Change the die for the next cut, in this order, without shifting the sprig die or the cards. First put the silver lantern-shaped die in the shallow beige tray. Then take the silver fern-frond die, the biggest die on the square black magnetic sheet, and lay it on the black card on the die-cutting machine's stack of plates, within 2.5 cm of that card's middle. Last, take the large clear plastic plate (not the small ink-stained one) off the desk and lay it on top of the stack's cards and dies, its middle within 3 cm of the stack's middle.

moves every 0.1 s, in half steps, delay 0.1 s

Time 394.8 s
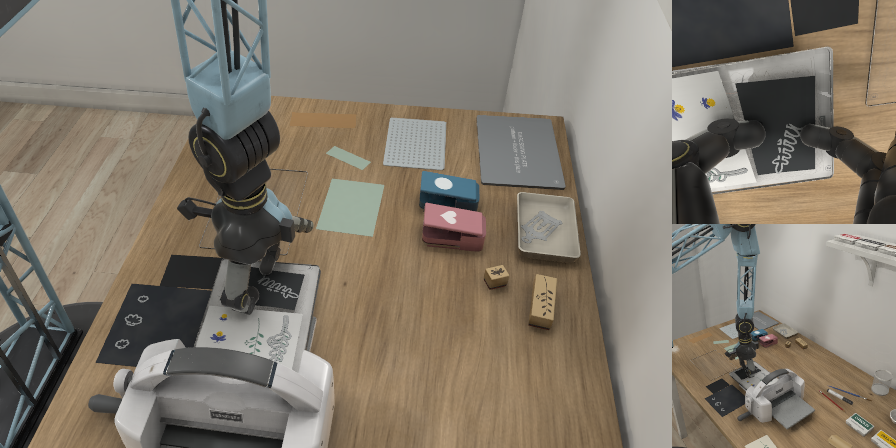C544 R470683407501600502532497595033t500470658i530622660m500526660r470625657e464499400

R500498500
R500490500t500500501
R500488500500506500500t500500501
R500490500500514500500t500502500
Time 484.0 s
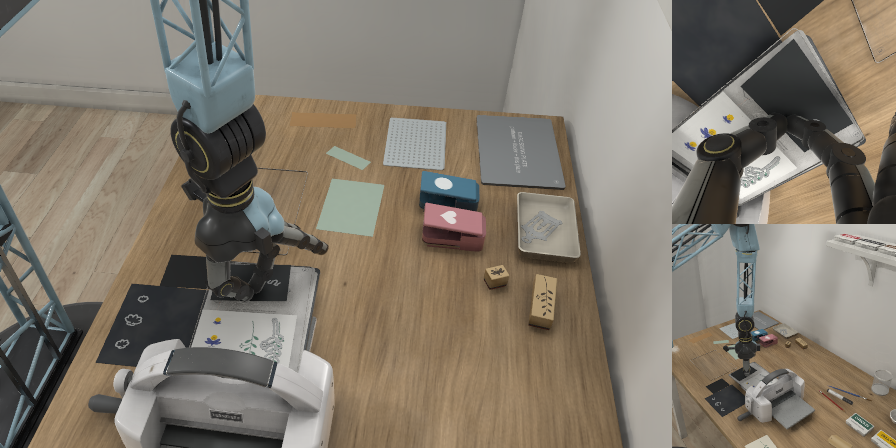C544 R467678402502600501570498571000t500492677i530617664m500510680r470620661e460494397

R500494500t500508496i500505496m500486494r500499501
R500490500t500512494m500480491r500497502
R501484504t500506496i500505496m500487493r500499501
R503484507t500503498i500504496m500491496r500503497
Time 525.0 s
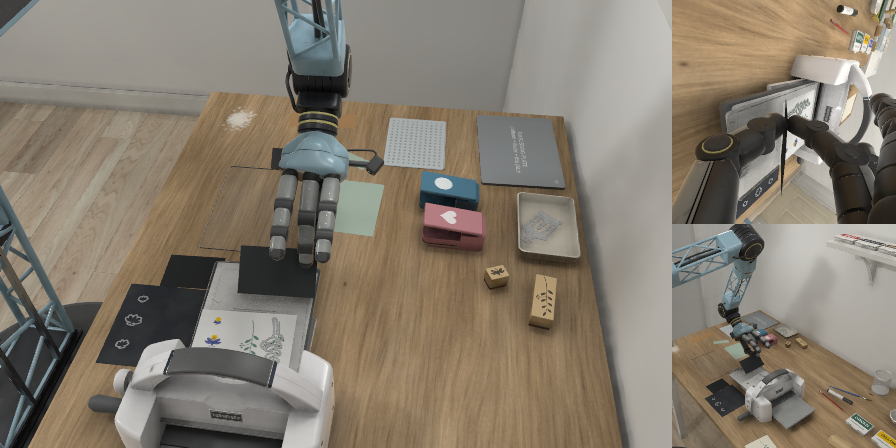C544 R490669410493562422495422438000t500491677i530595676m500512679r470595676e476528406

R531504480496498499500
R522510489494498499500
R508514499492500499500
R503518505492500501500
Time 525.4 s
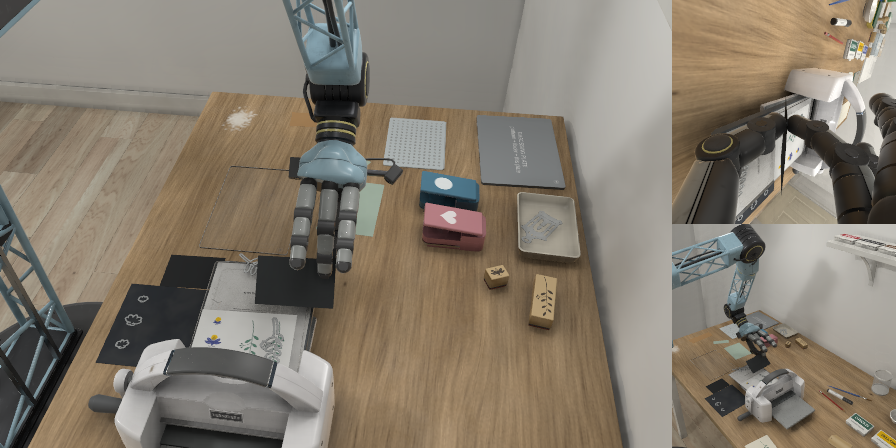C544 R496670406493560421495420440000t500491677i530595676m500513679r470595676e476530405

R501518506492500501500
R501518506492500501500
R499520508494498499500
R499520506496498499500
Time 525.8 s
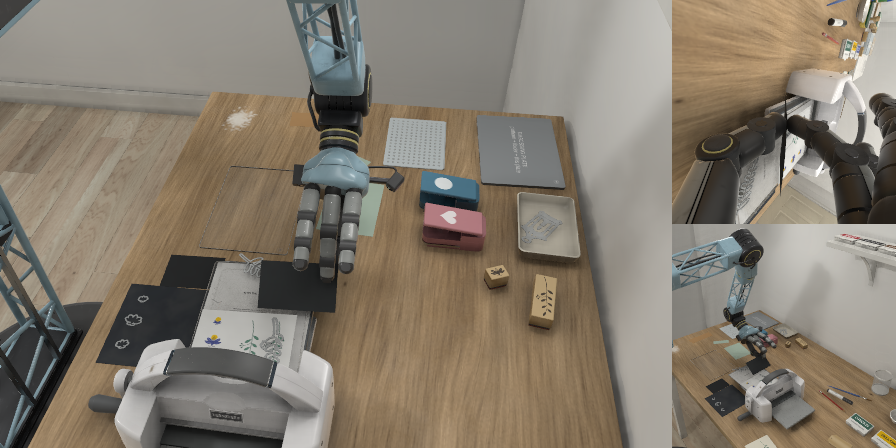C544 R497674407492556417495417445000t500491677i530595676m500513679r470595676e479536410

R501518504
R501516504
R499516506
R499510504
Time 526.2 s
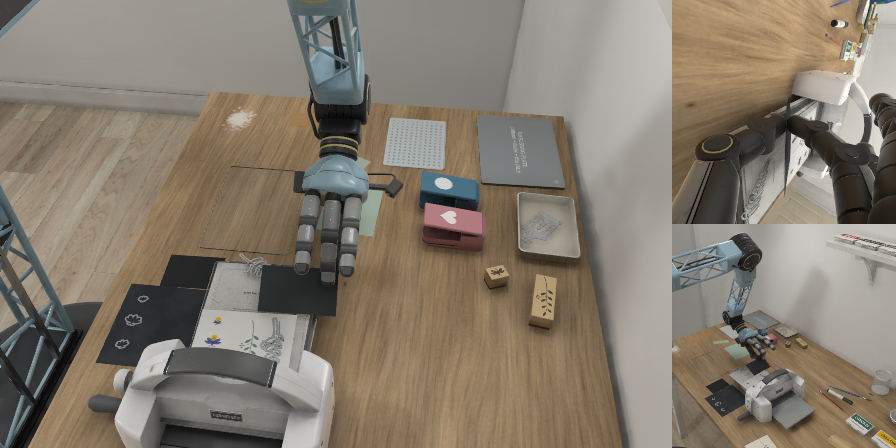C544 R497678408493554416495416446000t500491677i530595676m500513679r470595676e480541413

hold
hold
hold
R500498500500502498500
R500498502499502494500
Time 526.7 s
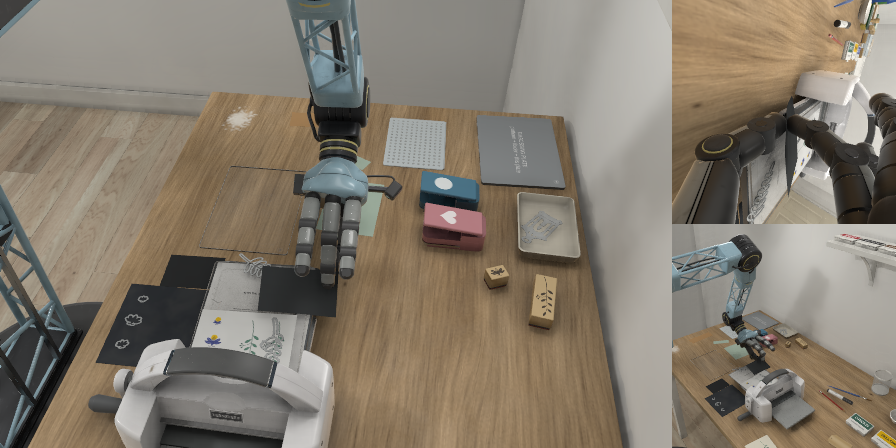C544 R497679409493554416495416446000t500491677i530595676m500513679r470595676e480542413

R500498502499500492500
R500500502499500492500
R500498500499500492500
R498500500499500492500
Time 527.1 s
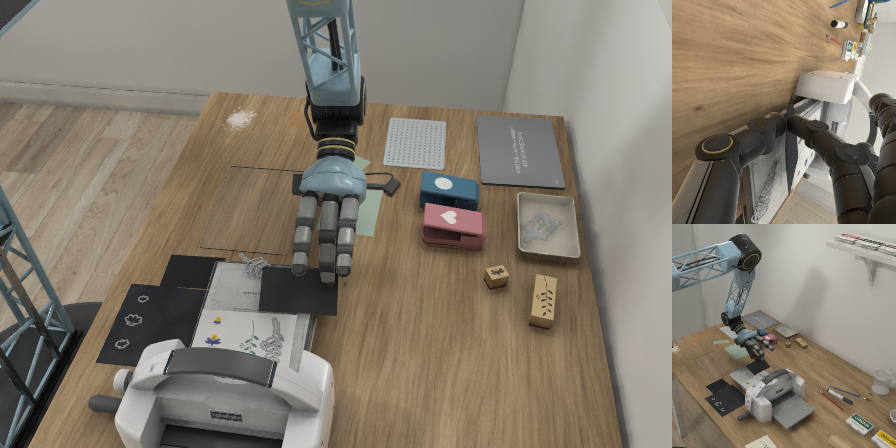C544 R497679409495554416490416447000t500491677i530595676m500513679r470595676e480541414

R498498502499500492500
R498500502499500492500
R500500500
hold
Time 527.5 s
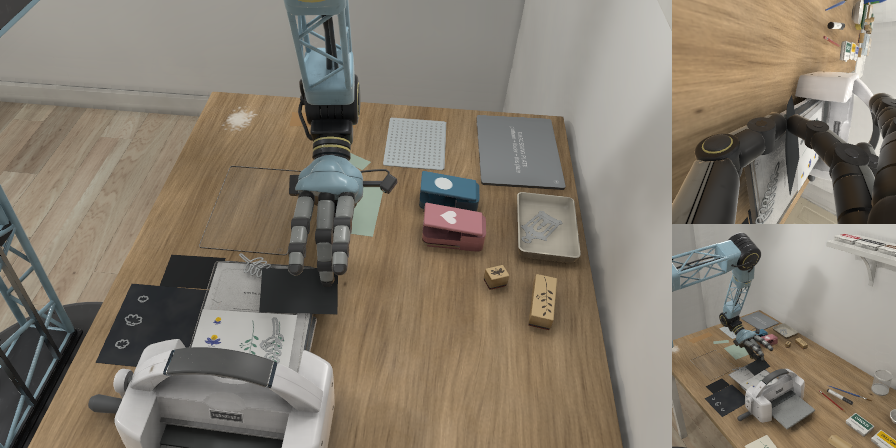C544 R497679409498554416485416447000t500491677i530595676m500513679r470595676e480541415

hold
Rt500510495i500503499m500484493r500503499
Rt500500497i500514492m500494496r500514492
Rt500488498i500521488m500506498r500517490
Rt500485499i500521487m500510499r500520487
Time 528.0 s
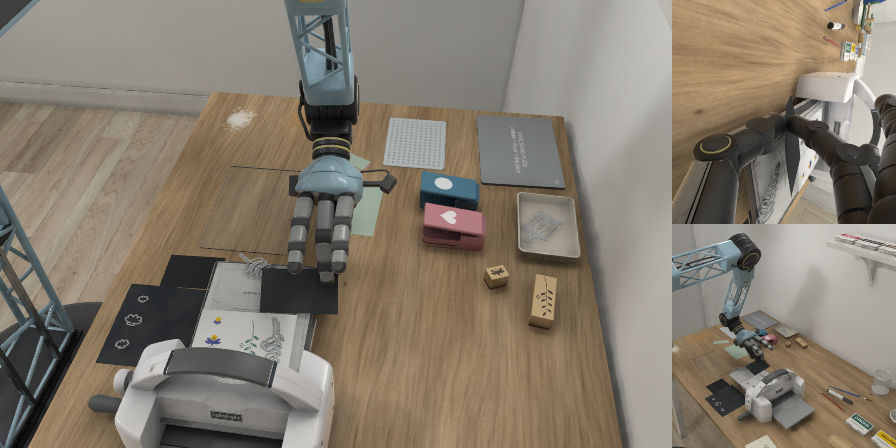C544 R497679409498554416485416447000t500489676i530603672m500512678r470603672e480541415

Rt500485500i500517488m500512500r500519487
Rt500492501i500510492m500507501r500512491
Rt500497500m500502500r500506495
Rr500502498
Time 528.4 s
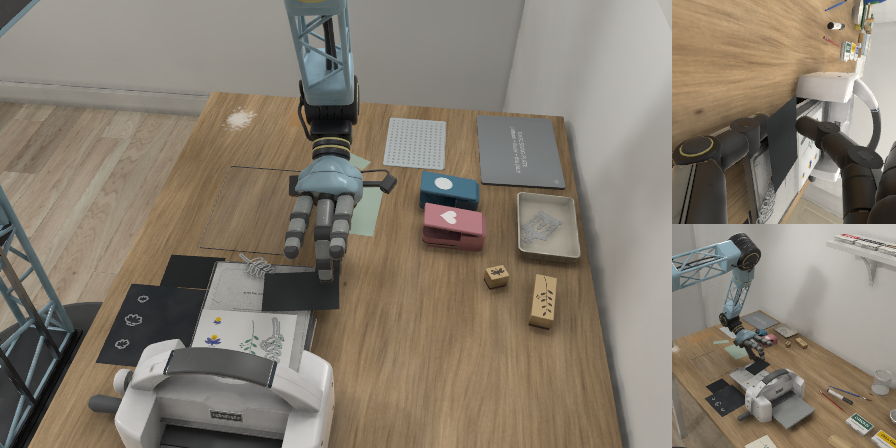C544 R497679409498554416485416447024t500475676i530623658m500523678r470623658e480541415

hold
R500502500
R500506500
R500508500
R500506500
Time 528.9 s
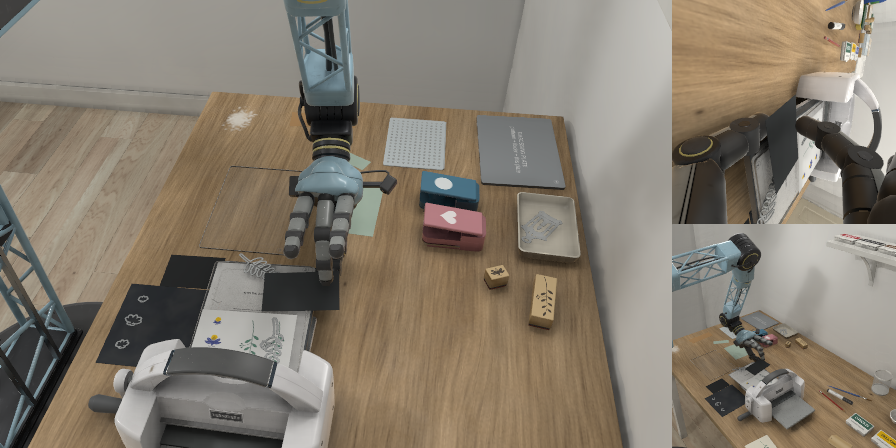C544 R497680409498554416485416447024t500475676i530625657m500523678r470624657e480541415

R500506500
R500506500
R500506500
R500504500
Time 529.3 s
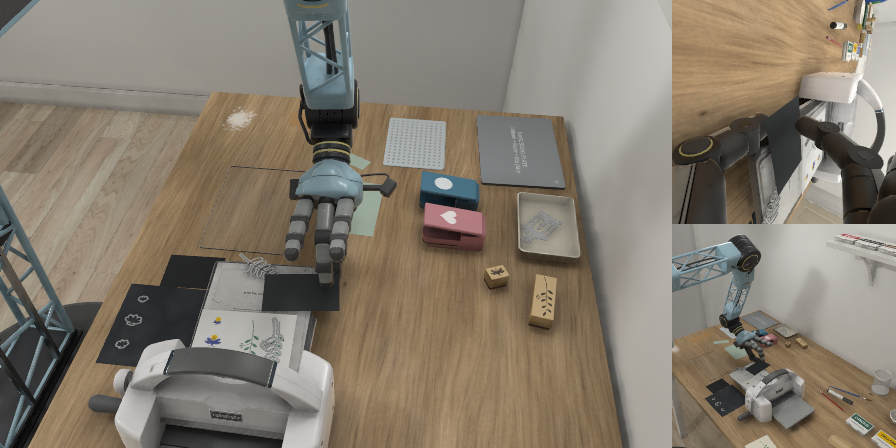C544 R497681409498554416485416447024t500475676i530625657m500523678r470624657e480543415

hold
hold
R502502514t500499500m500501500
R506500529500498498500t500498500m500502500
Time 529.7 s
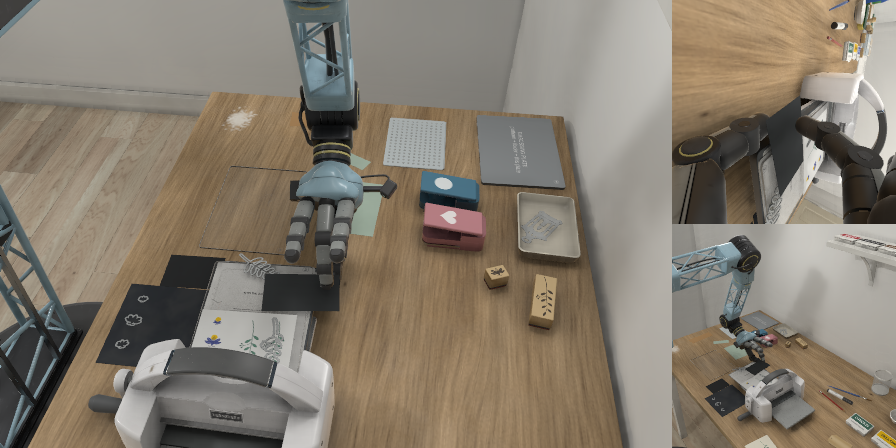C544 R497682409498554416485416447024t500475676i530625657m500523678r470624657e480543415

R503490535506490501500
R498480528511480506500t500498500m500502500
R493472521517474508500t500498500m500502500e490448474
R491468521521472511500t500498500m500502500
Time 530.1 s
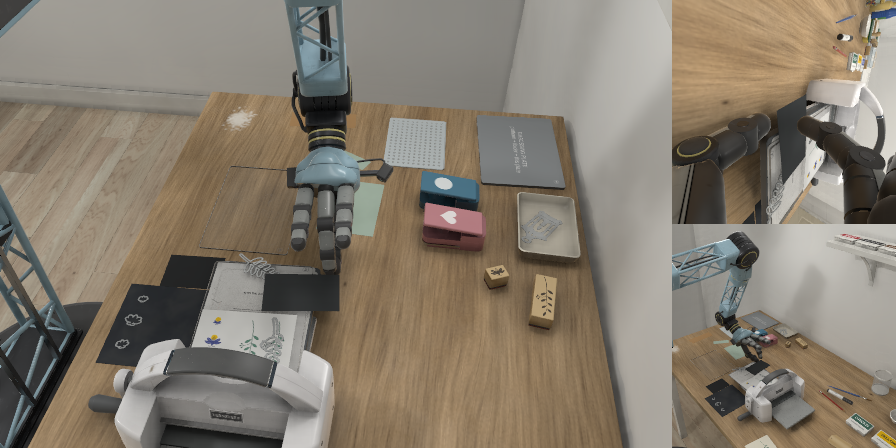C544 R497679416505558419493419442028t500473676i530625657m500525678r470624657e480540417

R491468521521470511500t500497500m500503500
R491468519521470511500
R491468521523470511500t500497500m500503500
R491468519523470511500
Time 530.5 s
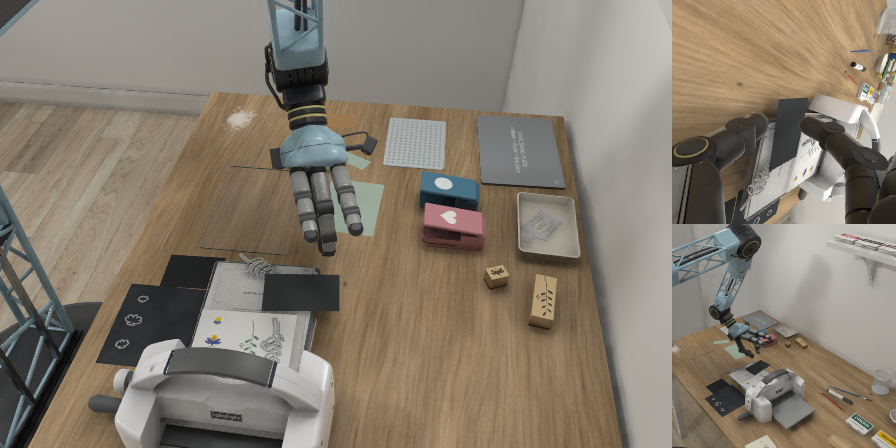C544 R496673421517570431513429431034t500470676i530625657m500528678r470624657e477527411

R488472514519468511500t500496500m500503500
R486478510517468510500t500498500
R485486504514468512500t500496500m500504500
R484492500510466512500t500498500m500502500e477470462
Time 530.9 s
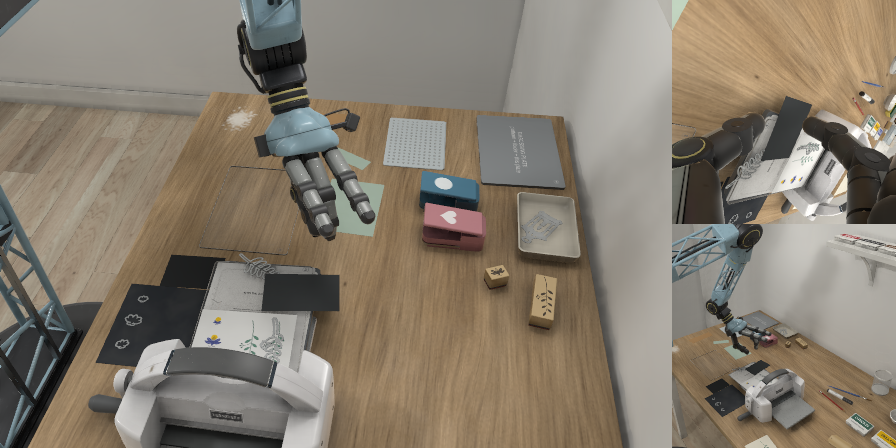C544 R493668424525580445535440428040t500467676i530625657m500531678r470624657e472515403

R482496497508466511500t500496500m500503500
R482498497508464511500t500498500
R484496498510464512500t500496500m500504500
R484496498510466512500t500498500m500502500
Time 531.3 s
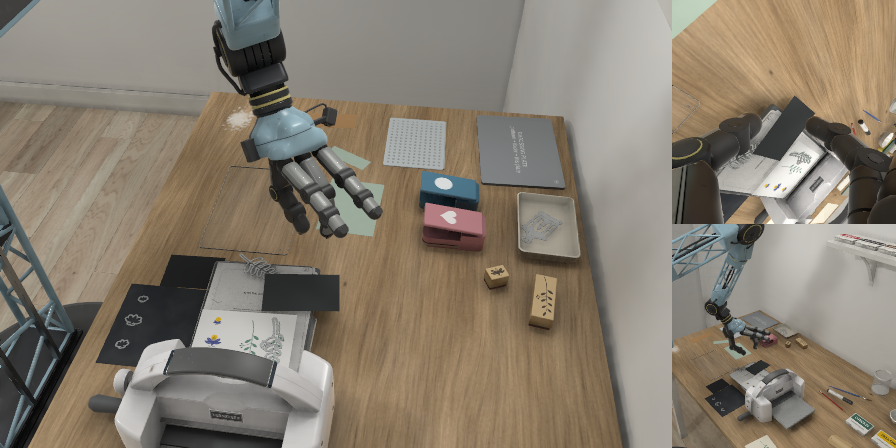C544 R490667424531585457558448438047t500464676i530625657m500534678r470624657e467509397

R484496496508466511500t500496500m500503500
R484496498508464513500t500498500
R484496498510466514500t500496500m500504500e473472466
R484496496510466512500t500498500m500502500e471474464
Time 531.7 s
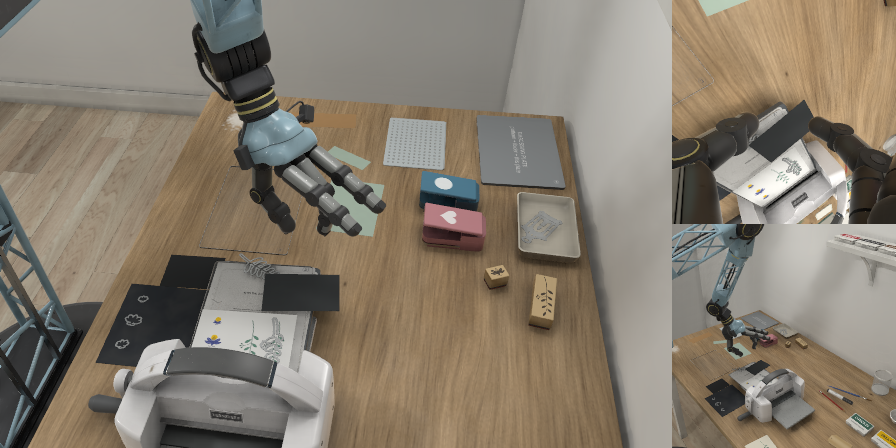C544 R487666424532590471577457453053t500461676i530625657m500537678r470624657e462503391

R484496496510464512500t500496500m500504500e472474470
R486496498508464511500t500498500m500501500e475472480
R486496498508466511500t500496500m500504500e476472484
R484496498510466512500t500498500m500502500e476472486
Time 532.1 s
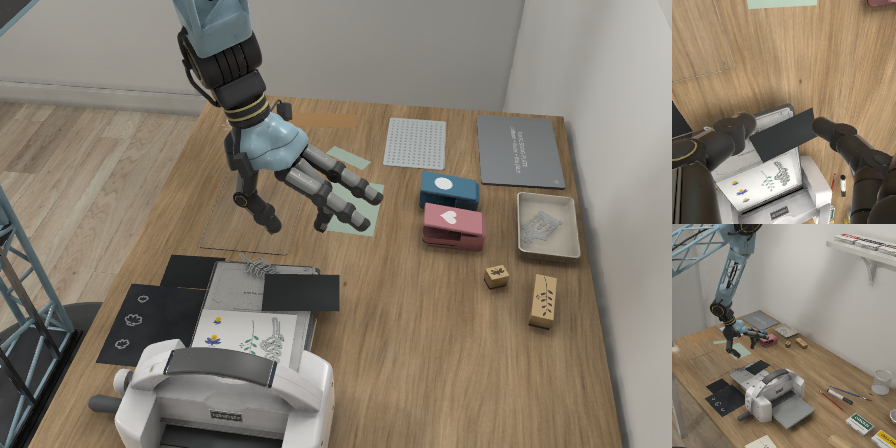C544 R483666424530594484590467472059t500458676i530625657m500540678r470624657e457497386

R486496496510466512500t500496500m500504500e479470495
R484496496508466513500t500498500m500501500e482472501
R486498496506464513500t500495500m500504500e486474510
R486500496505464511500t500498500m500502500e493476519
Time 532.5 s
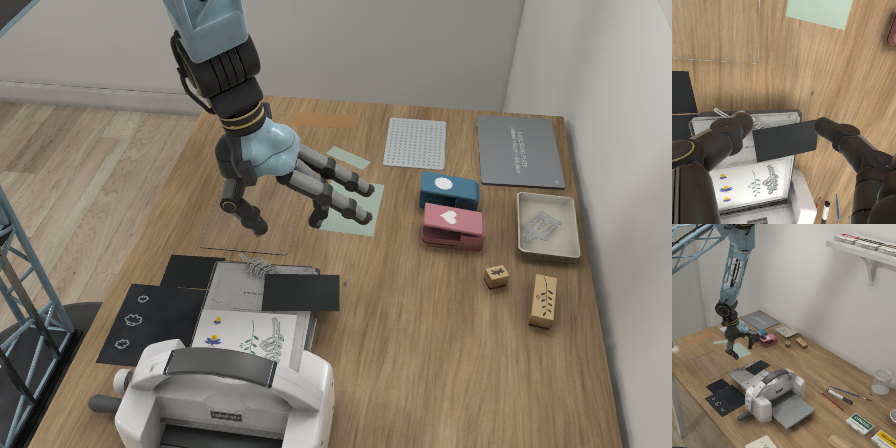C544 R480665423523597496597476495065t500455676i530625657m500543678r470624657e453491385

R485502494503464508500t500495500m500505500e500480528
R485504492499464508500t500498500m500502500e505484533
R485504490497462508500t500495500m500504500
R487504490497464508500t500498500m500501500
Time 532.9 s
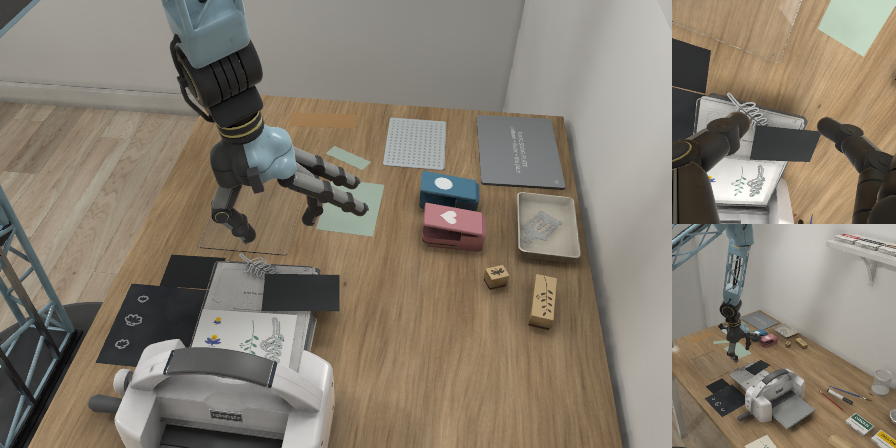C544 R477666422518598502596482522072t500451676i530625657m500547678r470624657e452487389

R487504492497464508500t500495500m500504500
R487506492495464507500t500499500m500502500
R487506490495462507500t500496500m500505500
R487506490497462506500t500499500m500502500
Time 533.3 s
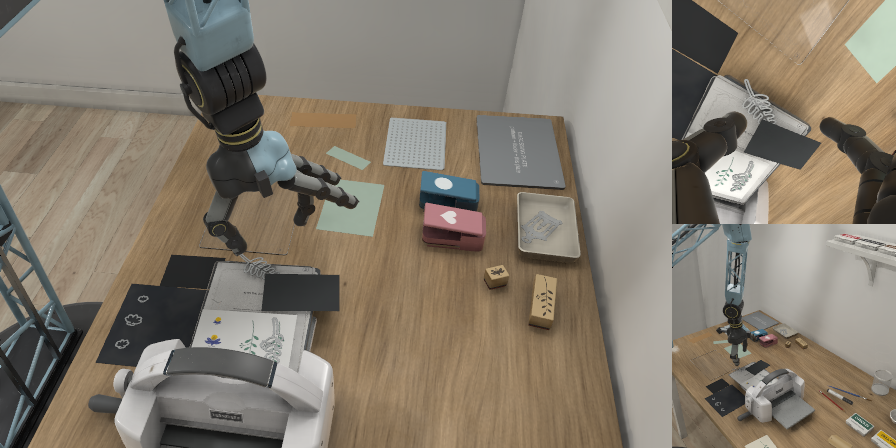C544 R474667420512599504587488548078t500448676i530625657m500550678r470624657e454485398

R485506492497464506500t500495500m500504500
R485506492495464507500t500498500m500501500
R487504492495464507500t500495500m500504500
R487504492495464507500t500499500m500501500
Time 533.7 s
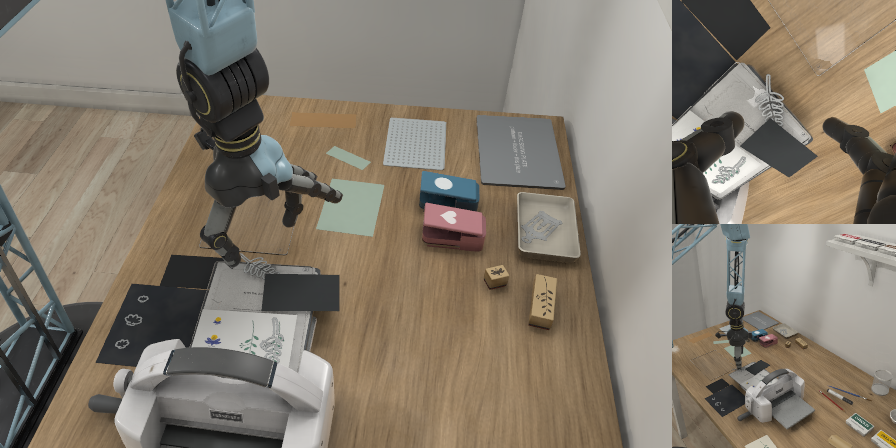C544 R471668418506600503571493570084t500445676i530625657m500553678r470624657e456485405

R485504490495464505500t500496500m500504500
R487506492497466506500t500499500m500501500
R491504495497476506500t500495500m500505500
R495502495497484504500t500495500m500505500
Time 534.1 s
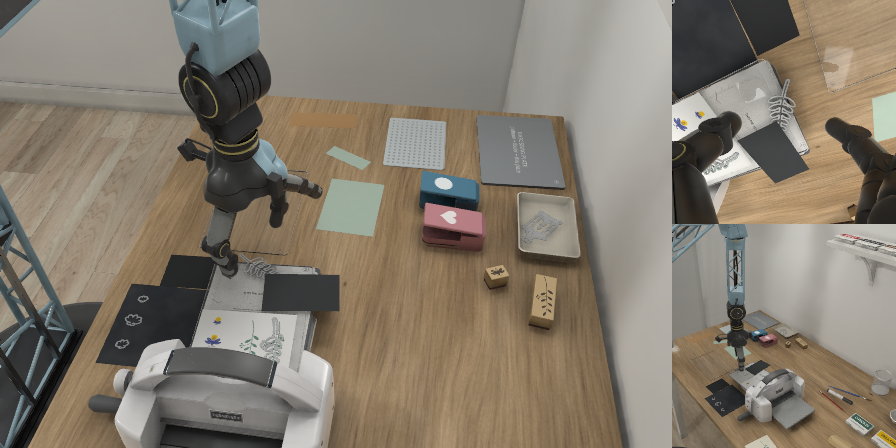C544 R468669417501600502551498586090t500442676i530625657m500556678r470624657e458485411

hold
hold
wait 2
Rt500498501m500502501
Rt500490502m500509502
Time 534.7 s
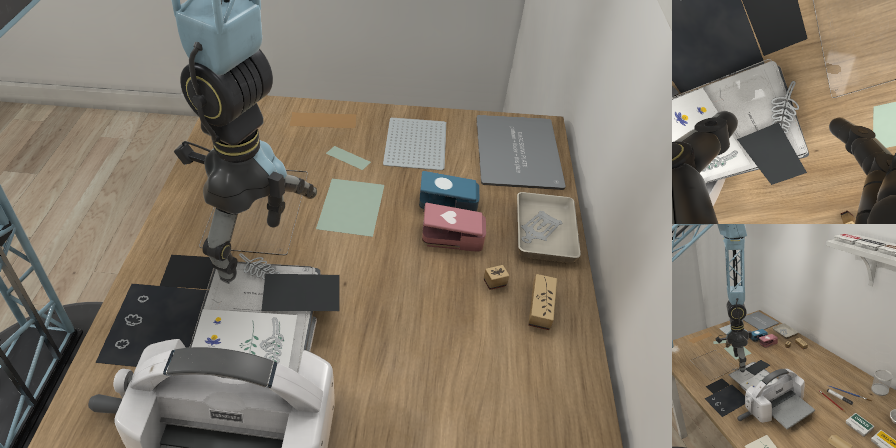C544 R468669416500600501547499588099t500438676i530625657m500560678r470624657e459485414

Rt500481503m500519502
Rt500478501m500524500
R498500500t500482499m500520498
hold
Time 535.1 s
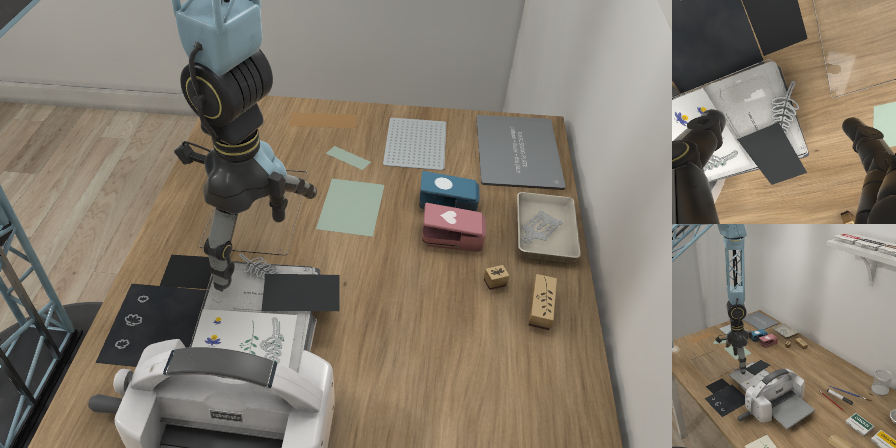C544 R468669416500600501547499588136t500421679i530625657m500580680r470624657e459485414

Rt500492498
hold
hold
Rt500502499m500497500
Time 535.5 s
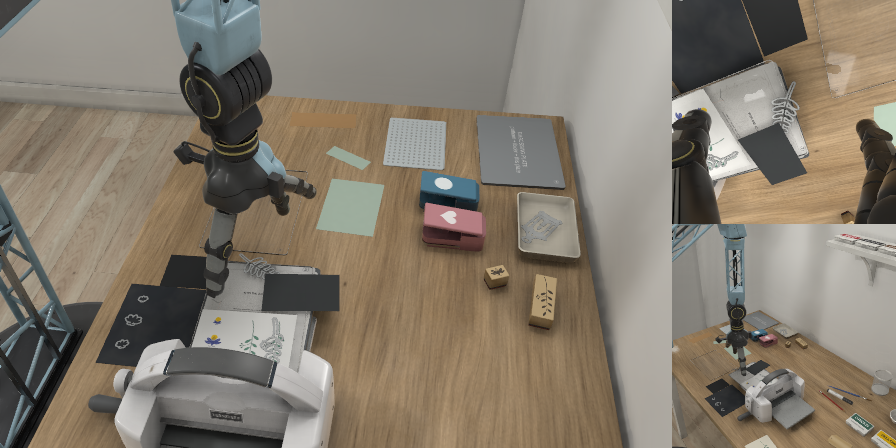C544 R468670416500600501547499588152t500408676i530625657m500590678r470624657e459485414

Rt500507500m500493500
Rt500509500m500491500
Rt500510500m500490500
Rt500509499m500490499
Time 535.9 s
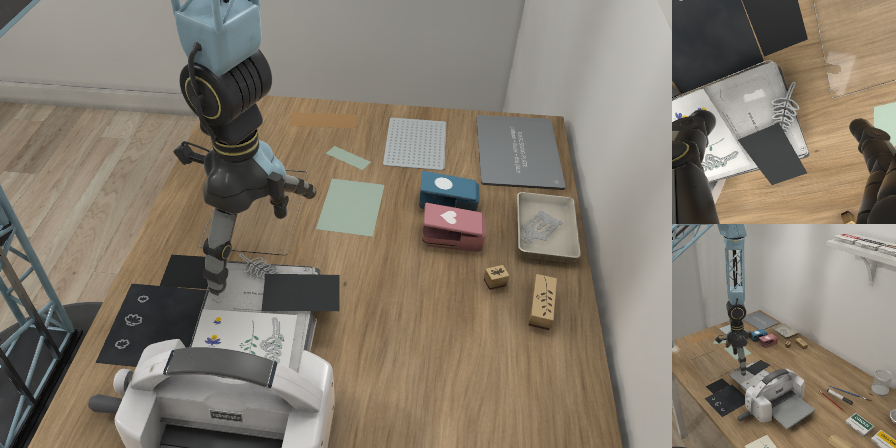C544 R468670416500600501547499588142t500416677i530625657m500581679r470624657e459485414

Rt500508499m500490499
Rt500507500m500490500
Rt500506500m500490500
Rt500507500m500489500
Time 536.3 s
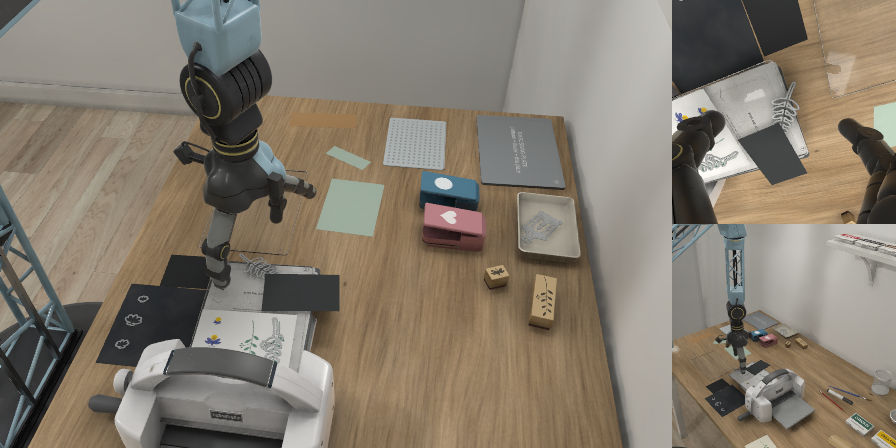C544 R468670416500600501547499588120t500426676i530625657m500568678r470624657e459485414

Rt500507499m500489500
Rt500508499m500489500
Rt500508499m500489500
Rt500508500m500489498
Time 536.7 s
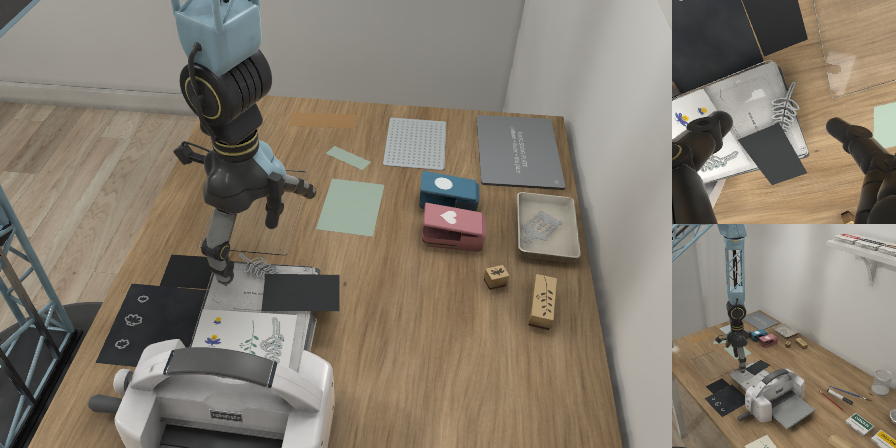C544 R468670416500600501547499588097t500434676i530625657m500555678r470624657e459485414

Rt500509500m500488492
Rt500510500m500489488
Rt500510500m500490485
Rt500509499m500496492
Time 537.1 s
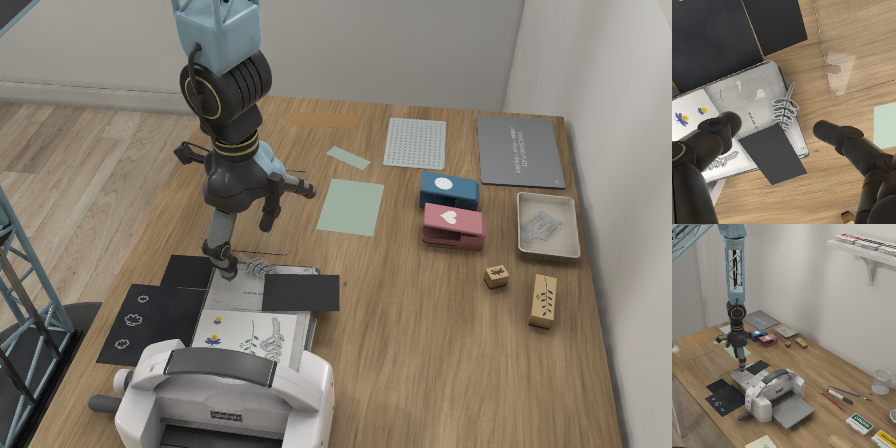C544 R468670416500600501547499588072t500444676i530625657m500539668r470624657e459485414

Rt500510495m500496495
Rt500511489m500497498
Rt500511485
Rt500508488
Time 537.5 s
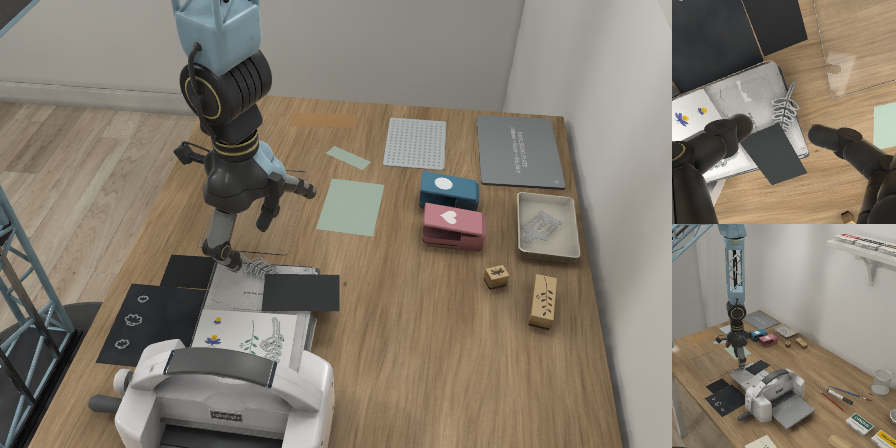C544 R468670416500600501547499588053t500458668i530625657m500533660r470624657e459485414

Rt500502494
Rt500501497
Rt500501499
Rt500502500
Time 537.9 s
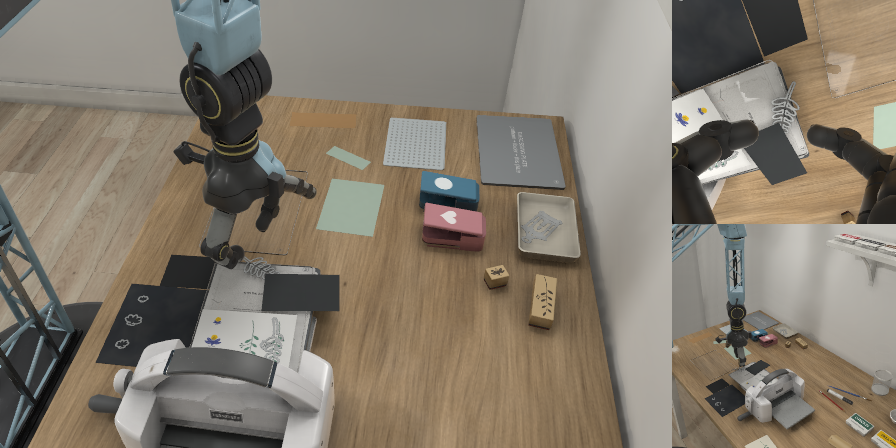C544 R468670416500600501547499588046t500463658i530625657m500533660r470624657e459485414

Rt500501503i500498501m500495499r500498502
Rt500499501i500499500m500499500r500501500
Rt500500499m500499500
Rt500501498i500502499m500502500
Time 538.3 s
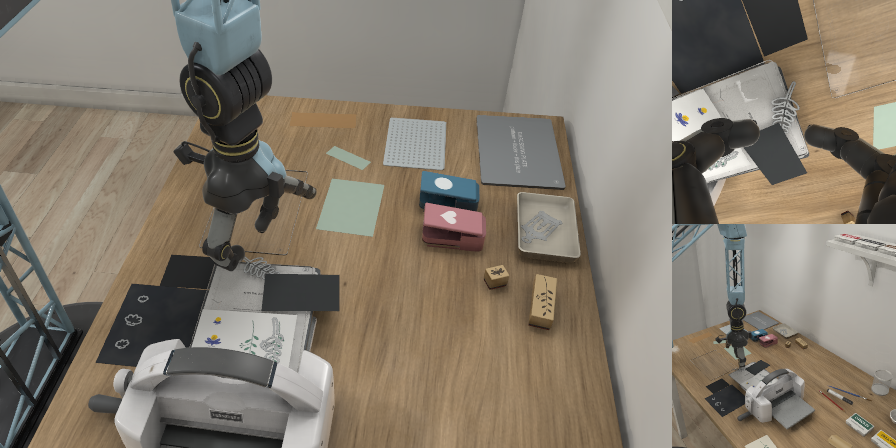C544 R468670416500600501547499588043t500464659i530623658m500530660r470625657e459485414

hold
Rt500501500
R500506500
R500516500
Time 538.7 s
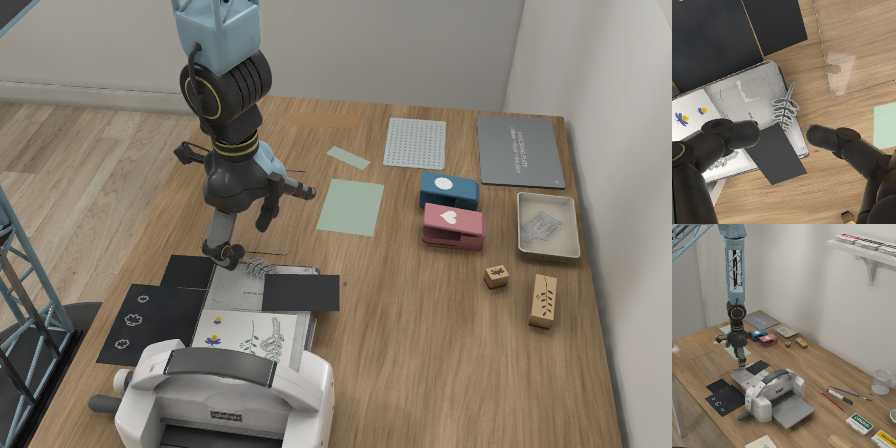C544 R468670416500600501547499588044t500465658i530625657m500532660r470624658e459485414

R500528500500498500500
R502538500
R502540502
R500534502
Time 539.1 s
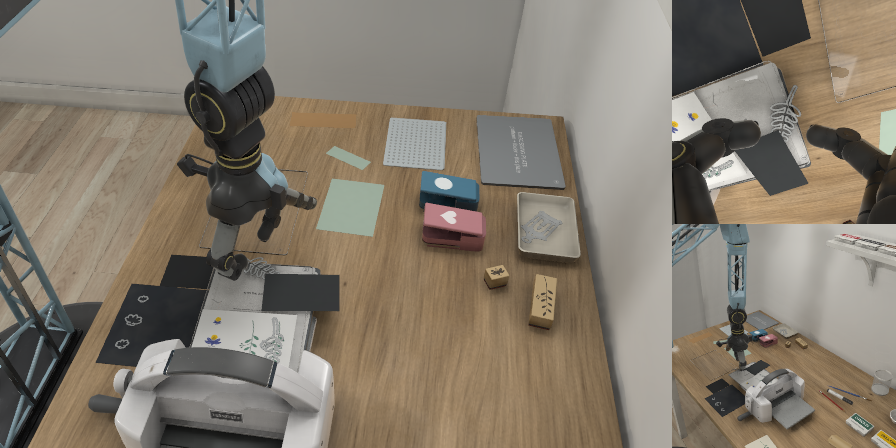C544 R468676416500600501546499589044t500465658i530625657m500532660r470624658e462491412

R500520500
R500508500
hold
hold
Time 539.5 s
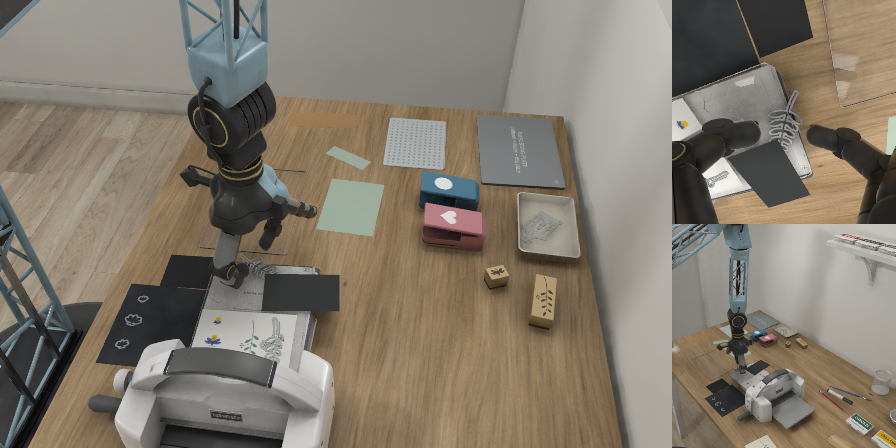C544 R468680416500600501547499589044t500465658i530625657m500532660r470624658e465496411

hold
R498502500500504500500
R498506502498514500500
R500510502498520502500
R500512502498522502500
